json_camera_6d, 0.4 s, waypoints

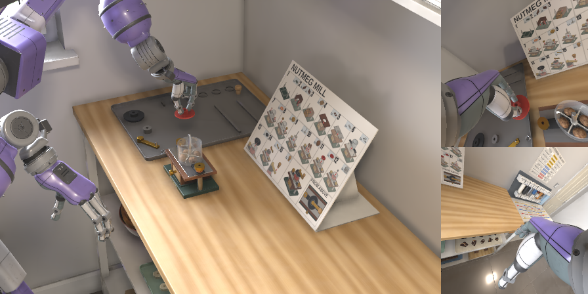R -271 147 1367, 0 85 53, 93 19 -30, 96, tips 15 -12 123, 21 106 124, 4 106 125, -13 107 122. L -99 -108 1948, 0 85 53, -72 37 -59, 5, tips 15 -33 124, 16 -60 125, 6 -45 63, -10 -43 56. Base. Camera 1120, 0 -84 -54
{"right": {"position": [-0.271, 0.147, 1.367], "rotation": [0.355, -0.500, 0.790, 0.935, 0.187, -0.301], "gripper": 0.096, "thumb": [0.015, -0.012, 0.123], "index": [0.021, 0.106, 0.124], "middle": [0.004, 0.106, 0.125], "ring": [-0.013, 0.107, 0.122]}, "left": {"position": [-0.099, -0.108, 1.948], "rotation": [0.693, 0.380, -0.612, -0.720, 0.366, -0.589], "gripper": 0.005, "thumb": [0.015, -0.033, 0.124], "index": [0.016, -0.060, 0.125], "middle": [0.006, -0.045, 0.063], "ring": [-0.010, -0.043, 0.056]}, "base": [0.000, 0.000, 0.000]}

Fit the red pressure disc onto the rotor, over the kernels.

{"right": {"position": [-0.271, 0.146, 1.367], "rotation": [0.355, -0.501, 0.790, 0.935, 0.185, -0.303], "gripper": 0.096, "thumb": [0.015, -0.012, 0.123], "index": [0.021, 0.106, 0.124], "middle": [0.004, 0.106, 0.125], "ring": [-0.013, 0.107, 0.122]}, "left": {"position": [-0.085, -0.063, 1.866], "rotation": [0.635, 0.404, -0.658, -0.772, 0.328, -0.544], "gripper": 0.000, "thumb": [0.017, -0.040, 0.122], "index": [0.017, -0.053, 0.123], "middle": [0.006, -0.045, 0.063], "ring": [-0.010, -0.043, 0.056]}, "base": [0.000, 0.000, 0.001]}
